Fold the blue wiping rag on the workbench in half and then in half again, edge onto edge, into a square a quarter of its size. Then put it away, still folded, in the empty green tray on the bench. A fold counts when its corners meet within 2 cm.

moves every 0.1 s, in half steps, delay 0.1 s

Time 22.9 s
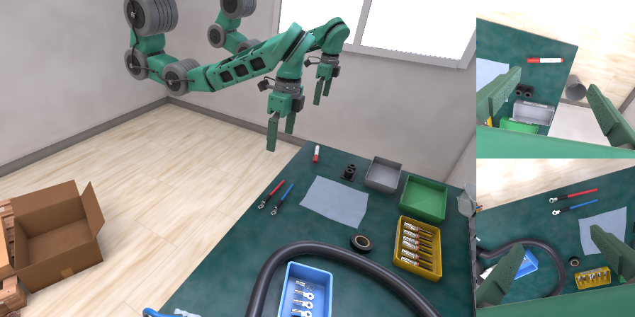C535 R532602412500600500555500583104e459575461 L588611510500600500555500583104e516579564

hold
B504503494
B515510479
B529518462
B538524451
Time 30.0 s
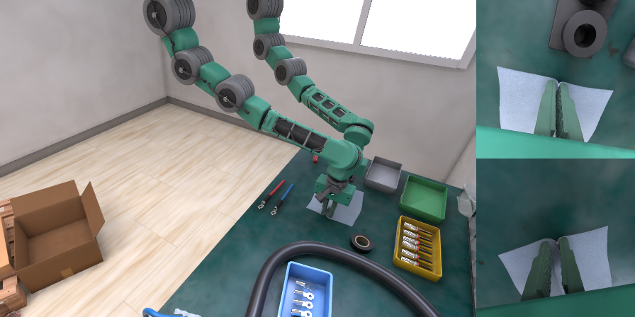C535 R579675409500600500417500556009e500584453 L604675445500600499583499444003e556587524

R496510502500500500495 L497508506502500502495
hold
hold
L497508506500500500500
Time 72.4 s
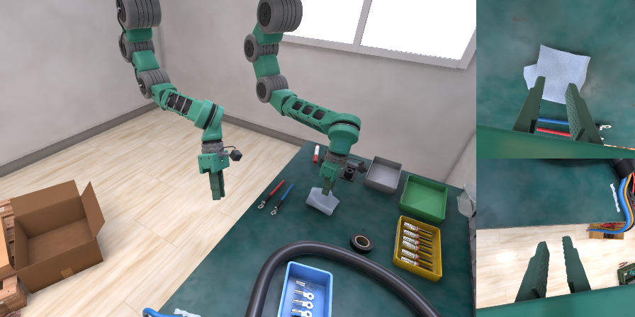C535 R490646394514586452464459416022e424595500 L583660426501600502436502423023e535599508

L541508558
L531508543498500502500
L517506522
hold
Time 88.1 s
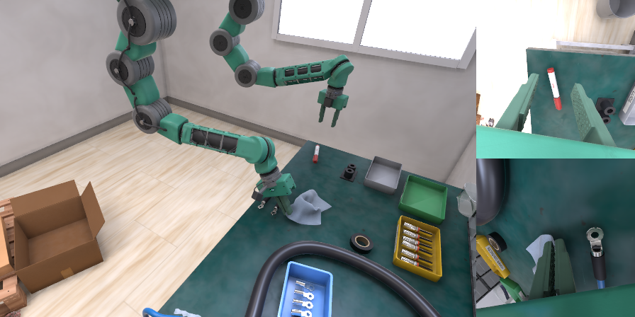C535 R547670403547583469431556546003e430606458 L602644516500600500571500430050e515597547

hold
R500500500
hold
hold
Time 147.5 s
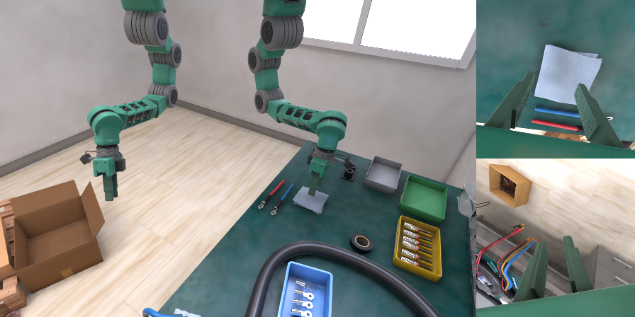C535 R405658405502591458496542591025e425615523 L574665431497600496445495417062e536616518

L511538507
L500534502
L500526498
L500518498
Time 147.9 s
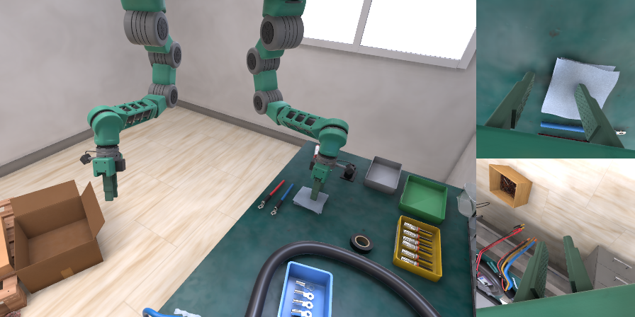C535 R405658405502591458496542591025e425615523 L576672432497600496445495417062e535618519

L500510498498500500500
L500508500
hold
hold
L498512498500500500492
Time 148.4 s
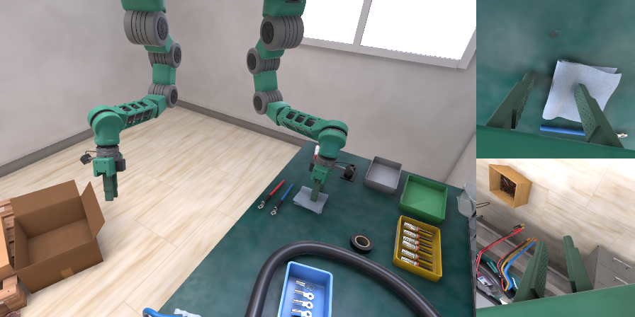C535 R405658405502591458496542591025e425615523 L576672432497600496445495417061e535618519

L495514494498500500482
L491516489
L488516485496500502473
R498498496 L488518483494500505500
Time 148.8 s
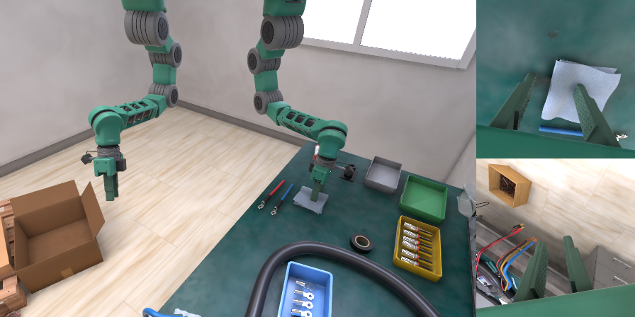C535 R405658405502591458496542591025e425615523 L575673430497600495445494417042e536618518

L491516489494500505477
L493514491494500505500
L491512491494500505490
L491512491496500502490
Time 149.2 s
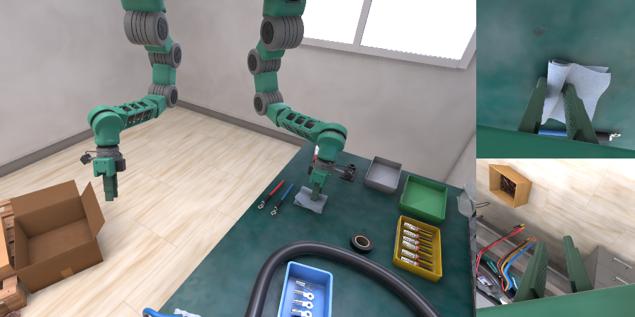C535 R405658405502591458496542591025e425615523 L574674428494599491445489417022e535619518

L489512489496500502490
L487512487498500502491
L489512491498500502492
L489512495500500502492
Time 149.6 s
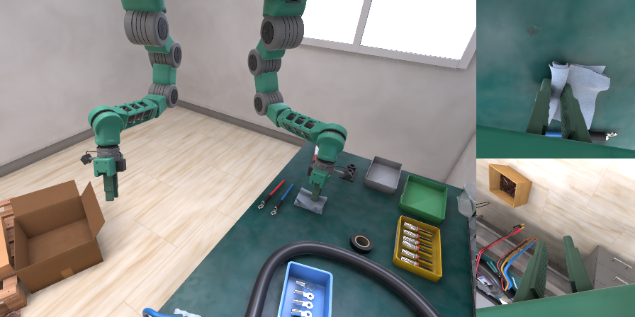C535 R405658405502591458496542591025e425615523 L573675426494599489445487417014e536619518

L490512497500500502493
hold
hold
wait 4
L494500501
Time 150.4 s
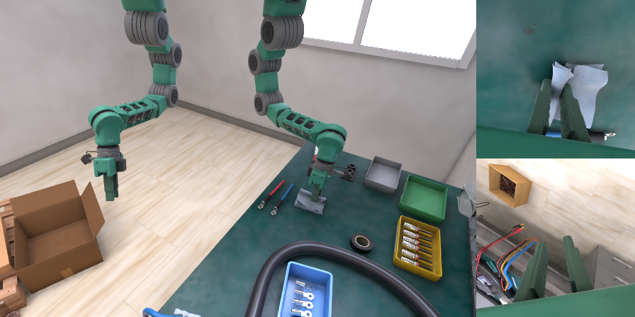C535 R405658405502591458496542591025e425615523 L573675426494599489445487417014e536619518

L496488500
L498476498
L500466496
L499454492
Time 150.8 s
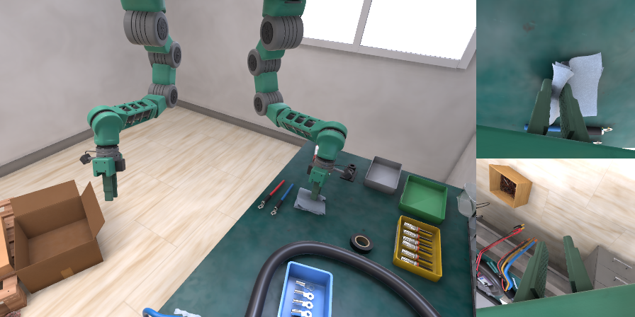C535 R405658405502591458496542591025e425615523 L572670425493599489445487417013e536618517

L497444488
L498432482
L502426480
L510424479
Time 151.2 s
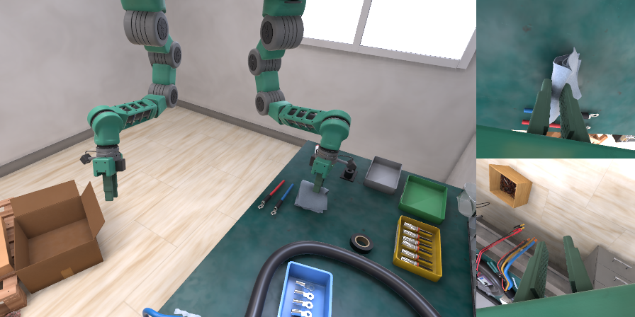C535 R405658405502591458496542591025e425615523 L572658423493599489445487417013e538616514

L514434482
L511460489
L506484495
hold
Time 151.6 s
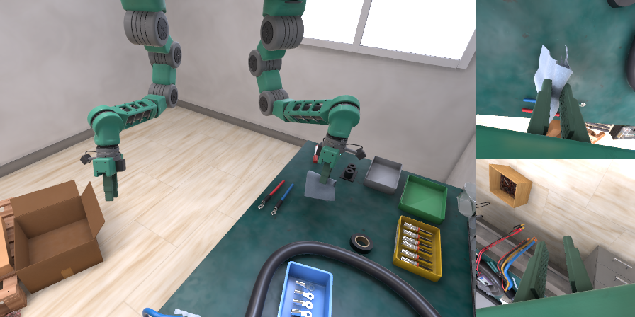C535 R405658405502591458496542591025e425615523 L574649420493599489445487417013e540614509

hold
hold
hold
hold
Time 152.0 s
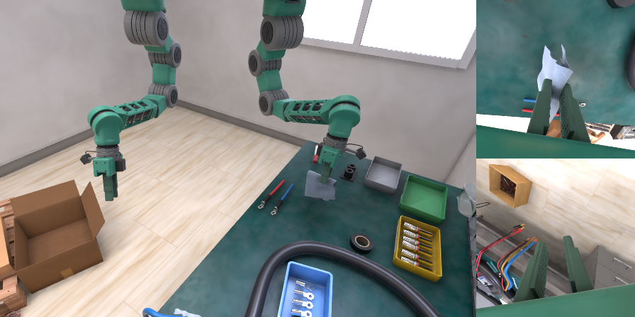C535 R405658405502591458496542591025e425615523 L574649420493599489445487417013e540614509

hold
hold
L500500498
hold
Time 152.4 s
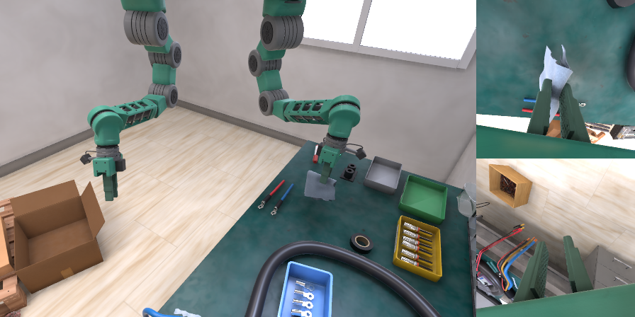C535 R405658405502591458496542591025e425615523 L574649420493599489445487417013e540614509

hold
hold
hold
hold
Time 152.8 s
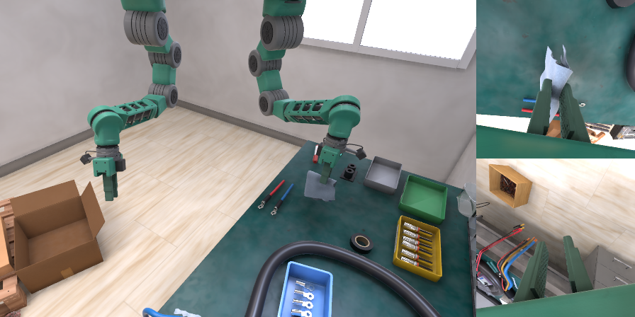C535 R405658405502591458496542591025e425615523 L574649420493599489445487417013e540614509

hold
hold
L522486498
L546472495
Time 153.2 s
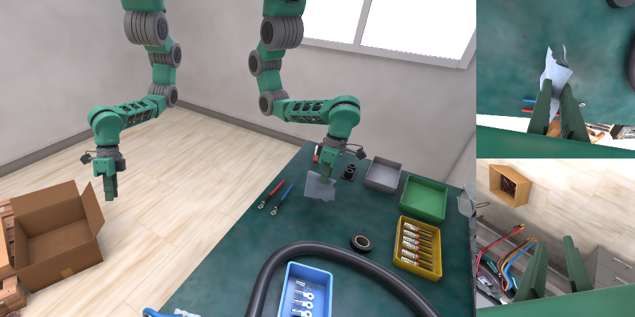C535 R405658405502591458496542591025e425615523 L575648420493599489445487417013e540614508

L575462490502500500500
L593464490
L606470490502502498500
L610478492502502496500
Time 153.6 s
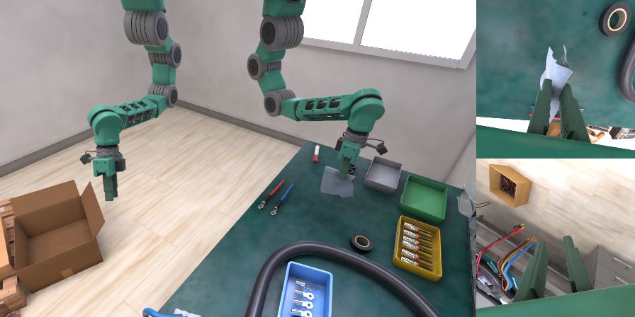C535 R405658405502591458496542591025e425615523 L592641418493599490445488417013e547610498

Re500502500 L610484492e549470452
L612486492502500498500
L612490492
L612494492502502496500
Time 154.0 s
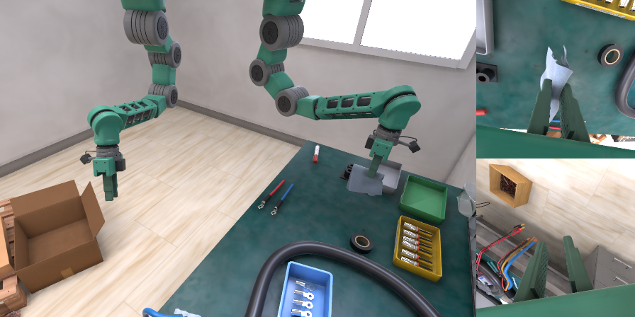C535 R405658405502591458496542591025e425616523 L614638416493599492444490417013e558604489

L612498492
L612502492
L614508490502500498500
L614510490
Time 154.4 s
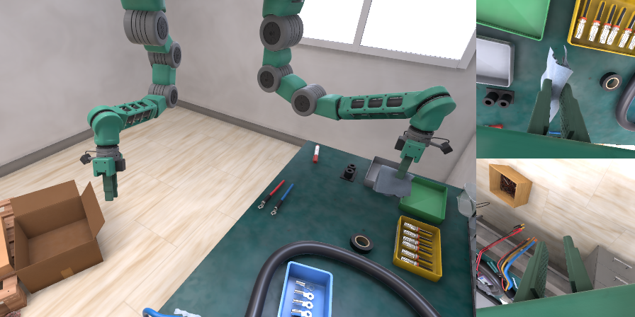C535 R405658405502591458496542591025e425616523 L636639415494600493444491418013e572598481

L611514488502500496500
L605518486
L587520486
L565518489
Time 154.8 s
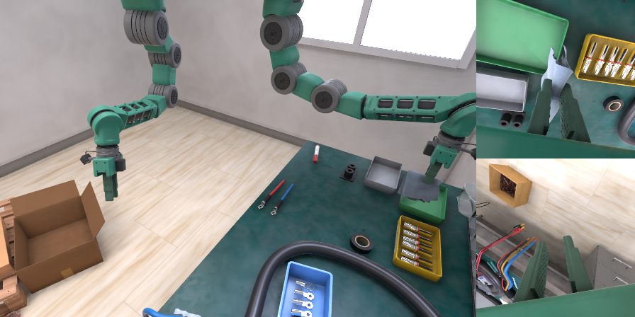C535 R405658405502591458496542591025e425616523 L657642413495600495443493418013e586591474

L533512492
L512508497500502498500
hold
hold
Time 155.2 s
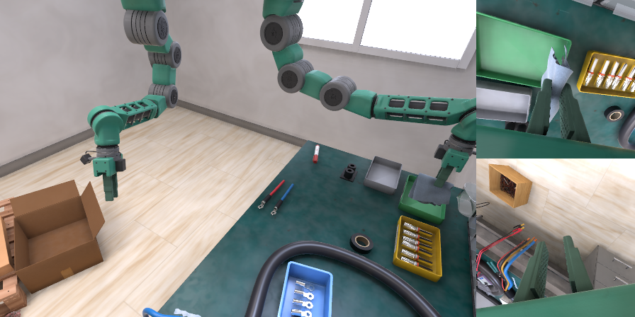C535 R405658405502591458496542591025e425616523 L661643412496600494443493418013e589589472

hold
hold
hold
hold
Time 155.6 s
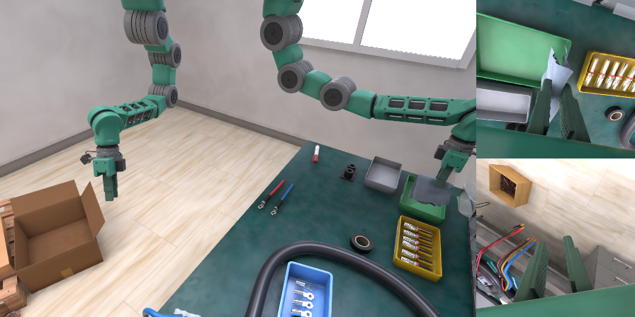C535 R405658405502591458496542591025e425616523 L661643412496600494443493418013e589589472

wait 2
L502522496
L505542493500502500500
L506552499502506500500
L511544507502506496500
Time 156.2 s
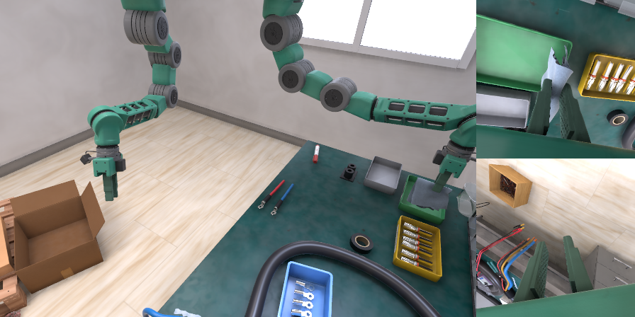C535 R405658405502591458496542591025e425616523 L662649411496600495441493419013e589590471

L517542522504504496500
L522540534504502496500
L527540543504502498500
L529540545504500498500
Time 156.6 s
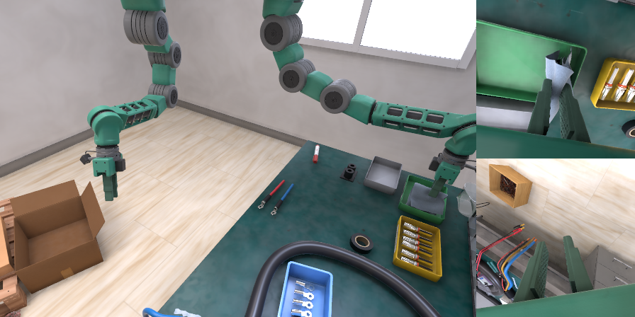C535 R405658405502591458496542591025e425616523 L666658417498600497439497421013e590592473

L529540547504500496500
L527536547504500496500
L523536548
L523534544
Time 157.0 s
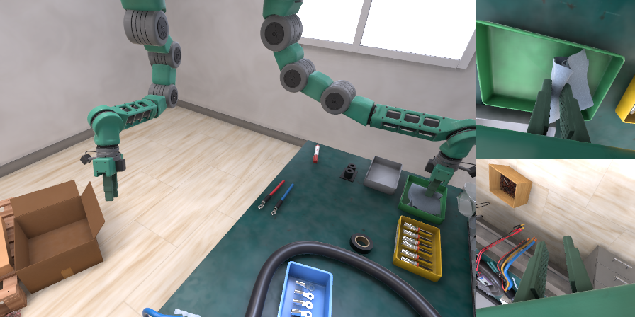C535 R405658405502591458496542591025e425616523 L672666427500600500439500421013e591594477

L520532538
L518526532
L513520523
L508516517
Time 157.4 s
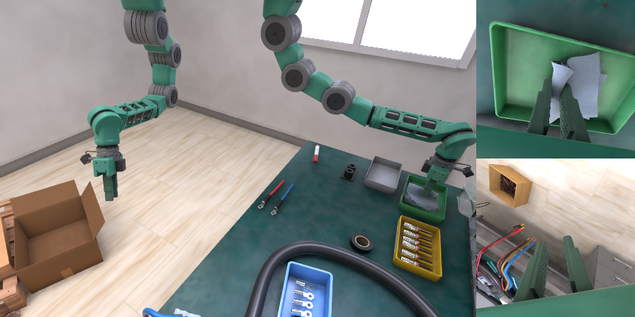C535 R405658405502591458496542591025e425616523 L675671433500600500439500421013e593595479

hold
hold
hold
hold
hold
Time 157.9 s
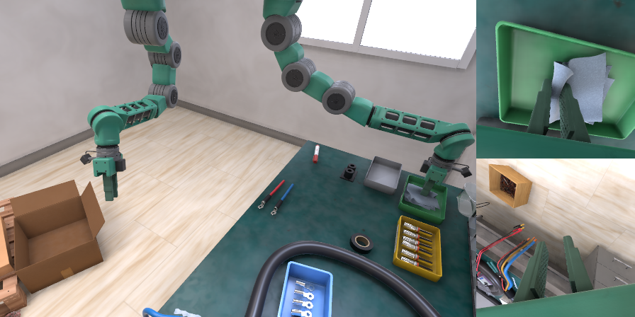C535 R405658405502591458496542591025e425616523 L675672434500600500439500421013e593596480

L498492498
L496480496
L493458489
L490440481
